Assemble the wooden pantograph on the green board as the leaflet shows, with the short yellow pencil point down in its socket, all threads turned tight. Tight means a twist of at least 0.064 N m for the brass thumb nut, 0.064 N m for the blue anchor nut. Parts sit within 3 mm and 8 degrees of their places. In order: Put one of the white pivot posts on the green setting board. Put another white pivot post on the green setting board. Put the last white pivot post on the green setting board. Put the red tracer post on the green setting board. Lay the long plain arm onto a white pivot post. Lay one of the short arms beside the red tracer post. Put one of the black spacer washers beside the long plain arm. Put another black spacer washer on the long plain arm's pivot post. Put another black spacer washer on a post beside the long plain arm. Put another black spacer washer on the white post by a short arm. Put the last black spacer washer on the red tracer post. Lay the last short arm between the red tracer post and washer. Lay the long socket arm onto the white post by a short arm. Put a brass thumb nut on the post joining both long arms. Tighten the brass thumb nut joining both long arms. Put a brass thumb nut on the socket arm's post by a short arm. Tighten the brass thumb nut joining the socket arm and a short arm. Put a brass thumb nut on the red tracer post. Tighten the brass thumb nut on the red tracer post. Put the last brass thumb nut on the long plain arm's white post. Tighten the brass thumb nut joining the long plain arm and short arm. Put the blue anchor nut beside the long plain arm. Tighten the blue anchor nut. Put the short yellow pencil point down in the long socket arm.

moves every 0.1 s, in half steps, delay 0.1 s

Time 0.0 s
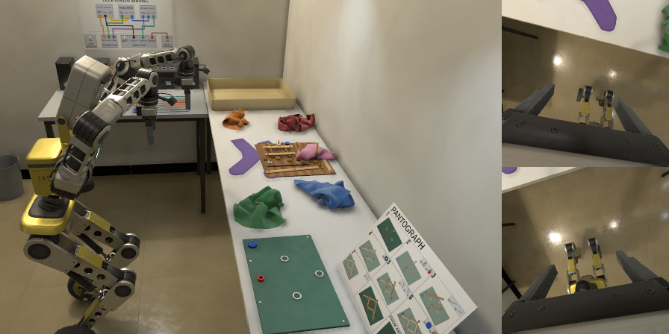C531 R416672586500600500516500401110e388635522 L438671666500600500516500401110e371640680

hold
R500496500 L500496500
R500482500e500482500 L500484500e500484500
R500466500e500466500 L500466500e500466500
R500454500e500456500 L500452500e501456498
R500450500e499456502 L500448500e501456496
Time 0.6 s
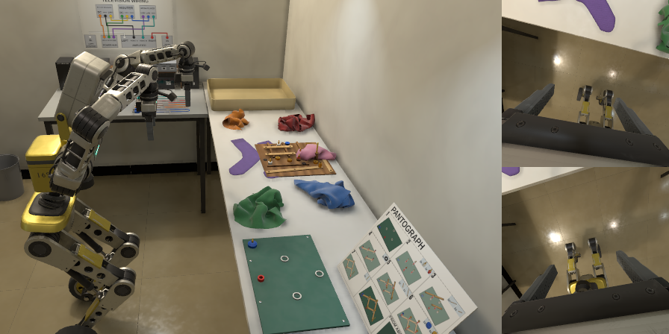C531 R416665586500600500516500401110e388629522 L438664666500600500516500401110e372634679

R500450500e499456502 L500452500e501456496
R500454500e499458502 L500456500e501458498
R500460500e500460500 L500458500e500460500
R500462500e500460500 L500460500e500460500
R500462500e500460500 L500462500e499460502
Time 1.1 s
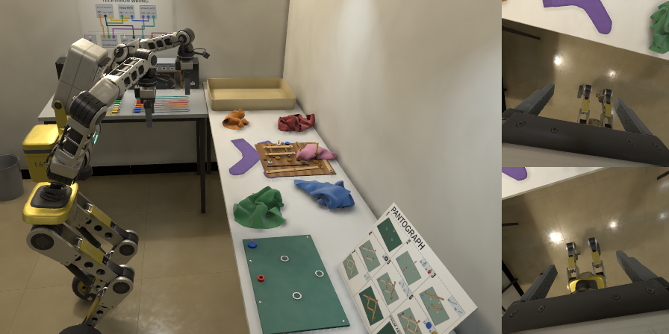C531 R416654586500600500516500401110e388620523 L438653666500600500516500401110e372625679

R500468500e501460498 L500468500e498460506
R500482500e501470496 L500482500e497470507
hold
R500500500
hold
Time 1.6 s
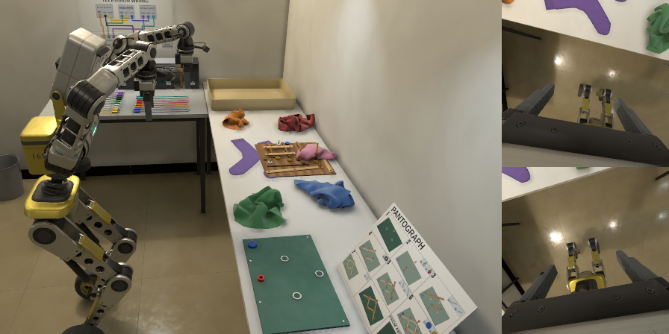C531 R416649586500600500516500401110e388612522 L438648666500600500516500401110e371617680

hold
R503498475
R507500449
R512500419
R515500401e485524428
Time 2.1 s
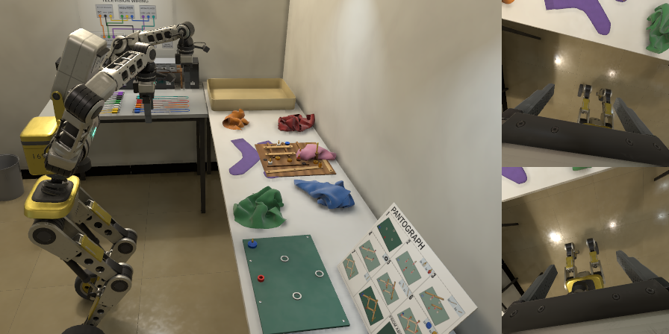C531 R417649579500600500516500401110e388613518 L438648666500600500516500401110e371617680

R518500391e480528424
R516500391e482534429
R516500391e483538433
R516500397e484538442
R513500417
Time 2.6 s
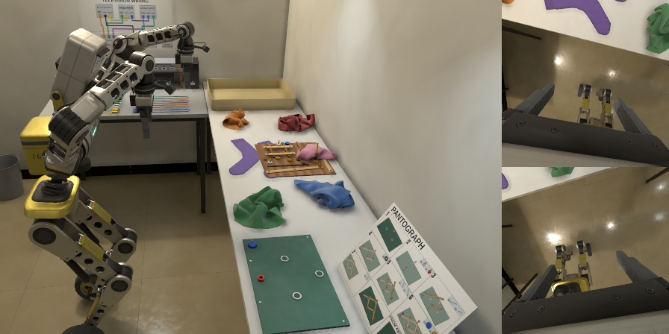C531 R422649548500600501516501401110e383624495 L438648666500600500516500401110e371617680

R507498443
R504498472
hold
R501500498
hold
hold
